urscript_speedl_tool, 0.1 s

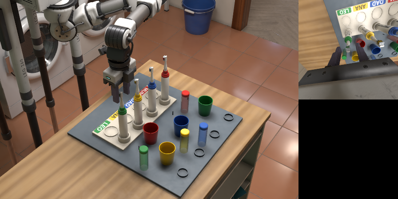R -97 916 1070, 0 100 0, 58 0 81, 44. Base. Camera 1151, 0 66 75, 100 1 0

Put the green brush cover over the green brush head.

speedl(in_tool([0.000, 0.000, -0.019, 0.00, 0.00, 0.00]), a=5)
rq_move(153)
set_base([0.000, 0.000, 0.00])
